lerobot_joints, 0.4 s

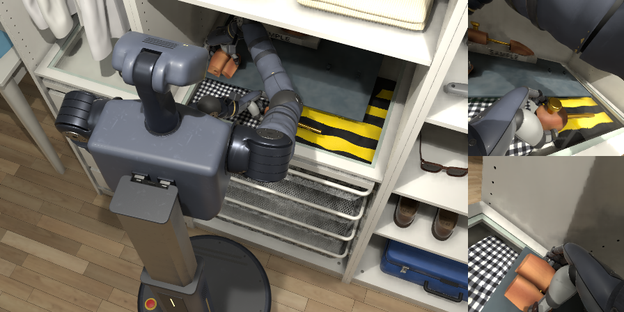R joints 52 1 -43 59 61 -74 -50, 597 56 996, 1 0 -100, 12 99 0, 81, tips 15 -15 121, 21 85 127, 4 77 127, -12 77 121, -27 88 110. L joints 11 6 -49 100 18 -39 62, 427 -169 979, -9 -83 -56, -99 12 -1, 46, tips 16 -16 124, 25 -76 125, 7 -78 126, -10 -43 56, -22 -42 51. Torso joints 844. Base. Camera -547 -356 2424, 48 16 -86, 26 -97 -4
{"right_j1.pos": 52.3, "right_j2.pos": 1.3, "right_j3.pos": -43.1, "right_j4.pos": 58.8, "right_j5.pos": 61.0, "right_j6.pos": -74.4, "right_j7.pos": -49.6, "right_grip.pos": 85, "right_thumb_x.pos": 14.6, "right_thumb_y.pos": -15.5, "right_thumb_z.pos": 120.7, "right_index_x.pos": 20.8, "right_index_y.pos": 84.7, "right_index_z.pos": 127.1, "right_middle_x.pos": 4.1, "right_middle_y.pos": 77.0, "right_middle_z.pos": 126.9, "right_ring_x.pos": -12.2, "right_ring_y.pos": 77.1, "right_ring_z.pos": 121.5, "right_little_x.pos": -27.0, "right_little_y.pos": 87.7, "right_little_z.pos": 109.7, "left_j1.pos": 11.2, "left_j2.pos": 6.4, "left_j3.pos": -48.9, "left_j4.pos": 100.4, "left_j5.pos": 17.9, "left_j6.pos": -39.0, "left_j7.pos": 62.4, "left_grip.pos": 48, "left_thumb_x.pos": 16.0, "left_thumb_y.pos": -16.1, "left_thumb_z.pos": 124.3, "left_index_x.pos": 24.8, "left_index_y.pos": -76.5, "left_index_z.pos": 125.3, "left_middle_x.pos": 6.7, "left_middle_y.pos": -77.8, "left_middle_z.pos": 125.5, "left_ring_x.pos": -10.1, "left_ring_y.pos": -43.3, "left_ring_z.pos": 55.7, "left_little_x.pos": -22.0, "left_little_y.pos": -41.9, "left_little_z.pos": 50.9, "t1.pos": 844.4, "forward.pos": 0.0, "left.pos": 0.0, "turn_left.pos": 0.0}

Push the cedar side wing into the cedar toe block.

{"right_j1.pos": 51.7, "right_j2.pos": 1.3, "right_j3.pos": -42.7, "right_j4.pos": 57.7, "right_j5.pos": 61.8, "right_j6.pos": -74.0, "right_j7.pos": -50.7, "right_grip.pos": 96, "right_thumb_x.pos": 14.6, "right_thumb_y.pos": -20.0, "right_thumb_z.pos": 118.4, "right_index_x.pos": 20.8, "right_index_y.pos": 92.4, "right_index_z.pos": 127.7, "right_middle_x.pos": 4.6, "right_middle_y.pos": 89.7, "right_middle_z.pos": 125.7, "right_ring_x.pos": -12.3, "right_ring_y.pos": 91.7, "right_ring_z.pos": 121.4, "right_little_x.pos": -27.1, "right_little_y.pos": 95.9, "right_little_z.pos": 106.6, "left_j1.pos": 11.2, "left_j2.pos": 6.4, "left_j3.pos": -49.1, "left_j4.pos": 99.9, "left_j5.pos": 18.0, "left_j6.pos": -39.1, "left_j7.pos": 62.3, "left_grip.pos": 32, "left_thumb_x.pos": 17.3, "left_thumb_y.pos": -54.0, "left_thumb_z.pos": 112.3, "left_index_x.pos": 22.0, "left_index_y.pos": -56.5, "left_index_z.pos": 120.4, "left_middle_x.pos": 5.9, "left_middle_y.pos": -57.8, "left_middle_z.pos": 119.9, "left_ring_x.pos": -10.4, "left_ring_y.pos": -42.7, "left_ring_z.pos": 55.8, "left_little_x.pos": -21.4, "left_little_y.pos": -41.5, "left_little_z.pos": 51.3, "t1.pos": 843.9, "forward.pos": 0.0, "left.pos": -0.1, "turn_left.pos": 0.0}
